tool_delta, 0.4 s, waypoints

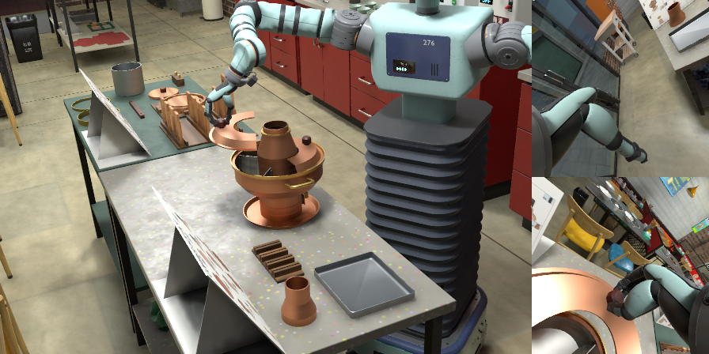R -167 628 1660, 2 100 -1, -100 2 -4, 17, tips 12 25 104, 18 56 105, 3 54 104. L 647 704 1232, 0 100 0, 60 0 80, 81, tips 12 10 103, 18 -89 104, 4 -89 105. Base. Camera 1687, -3 44 90, 100 7 0

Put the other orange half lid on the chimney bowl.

R510465546502500470485t503526489i499481493m500492497 L500500500t501500500i500500500 B500500500
